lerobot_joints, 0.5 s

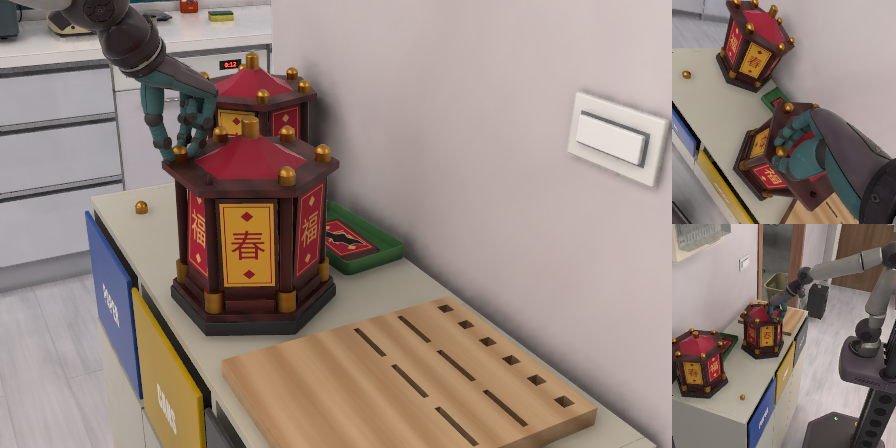R joints 8 -1 11 114 21 33 -32, 476 70 1121, 0 0 -100, 94 35 0, 12, tips 15 32 125, 24 58 125, 6 60 125, -10 43 56, -22 42 51. Torso joints 699. Base. Camera 155 -830 1450, 48 77 -42, 85 -52 2
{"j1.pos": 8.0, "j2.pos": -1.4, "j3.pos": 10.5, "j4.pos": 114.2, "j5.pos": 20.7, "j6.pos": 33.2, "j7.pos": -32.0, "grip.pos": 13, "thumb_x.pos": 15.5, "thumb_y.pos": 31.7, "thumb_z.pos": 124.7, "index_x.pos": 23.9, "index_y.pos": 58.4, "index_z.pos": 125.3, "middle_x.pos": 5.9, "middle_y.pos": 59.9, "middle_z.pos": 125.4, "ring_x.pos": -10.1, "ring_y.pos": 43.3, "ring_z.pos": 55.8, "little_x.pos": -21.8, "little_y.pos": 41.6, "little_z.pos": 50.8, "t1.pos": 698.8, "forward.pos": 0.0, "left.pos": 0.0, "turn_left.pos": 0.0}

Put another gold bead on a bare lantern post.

{"j1.pos": 8.0, "j2.pos": -1.4, "j3.pos": 10.5, "j4.pos": 114.2, "j5.pos": 20.7, "j6.pos": 33.2, "j7.pos": -32.0, "grip.pos": 36, "thumb_x.pos": 15.5, "thumb_y.pos": 21.9, "thumb_z.pos": 124.9, "index_x.pos": 24.1, "index_y.pos": 70.2, "index_z.pos": 125.4, "middle_x.pos": 5.9, "middle_y.pos": 70.9, "middle_z.pos": 125.5, "ring_x.pos": -10.0, "ring_y.pos": 41.2, "ring_z.pos": 61.1, "little_x.pos": -21.8, "little_y.pos": 40.4, "little_z.pos": 54.4, "t1.pos": 698.8, "forward.pos": 0.0, "left.pos": 0.0, "turn_left.pos": 0.0}
